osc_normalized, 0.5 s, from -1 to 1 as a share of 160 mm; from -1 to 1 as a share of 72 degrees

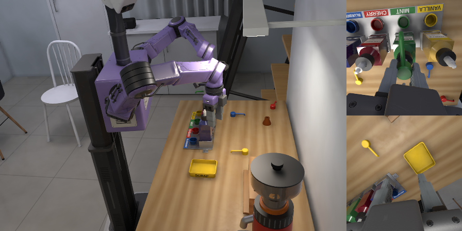R 418 -200 231, 0 0 -100, -56 -83 0, 50. L 403 122 192, 1 -1 -100, 39 92 0, 27. Base. Camera 370 -1279 905, -9 86 -51, 99 5 -10

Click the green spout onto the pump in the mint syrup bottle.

[0.000, 0.000, 0.000, 0.000, 0.000, 0.000, -0.07, 0.000, 0.002, 0.086, 0.000, 0.000, 0.000, 0.99, 0.000, 0.000, 0.000]
